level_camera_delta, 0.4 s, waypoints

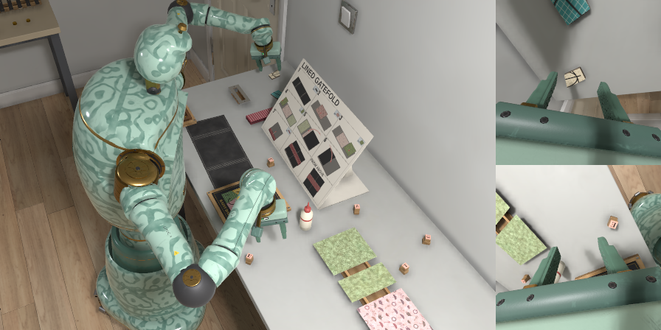R 72 1140 819, 20 98 -1, -98 19 -4, 60. L 97 1199 1672, 21 95 22, -97 17 17, 64. Base. Camera 1270, 1 73 69, 100 -1 0

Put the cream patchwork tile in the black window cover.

R500500500 L519517531475451511500 B500500500
